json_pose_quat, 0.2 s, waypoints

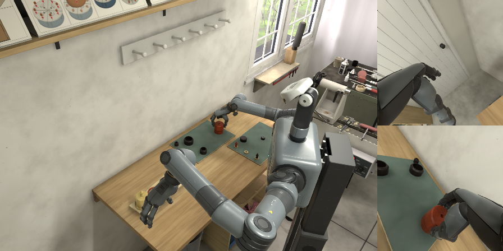R 417 -608 946, 0 0 -100, 100 -6 0, 51, tips 16 13 123, 27 81 125, 6 81 124, -14 43 56. L 506 340 1231, 0 -1 -100, -56 -83 1, 96, tips 17 13 122, 29 -106 123, 6 -107 125, -18 -107 121. Camera 236 1042 2169, 18 -78 -60, -97 -24 2
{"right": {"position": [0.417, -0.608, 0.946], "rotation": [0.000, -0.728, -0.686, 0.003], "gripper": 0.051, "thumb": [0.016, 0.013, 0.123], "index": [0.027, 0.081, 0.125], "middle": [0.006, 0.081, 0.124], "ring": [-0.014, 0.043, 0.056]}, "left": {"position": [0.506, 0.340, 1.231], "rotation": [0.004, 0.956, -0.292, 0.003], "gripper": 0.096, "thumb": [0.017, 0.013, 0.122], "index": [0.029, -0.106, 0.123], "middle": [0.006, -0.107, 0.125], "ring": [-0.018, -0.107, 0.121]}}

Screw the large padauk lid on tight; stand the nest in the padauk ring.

{"right": {"position": [0.419, -0.607, 0.942], "rotation": [0.002, -0.952, -0.305, 0.001], "gripper": 0.036, "thumb": [0.020, 0.051, 0.113], "index": [0.025, 0.061, 0.122], "middle": [0.006, 0.062, 0.120], "ring": [-0.013, 0.042, 0.057]}, "left": {"position": [0.507, 0.339, 1.230], "rotation": [0.003, 0.956, -0.293, 0.003]}}
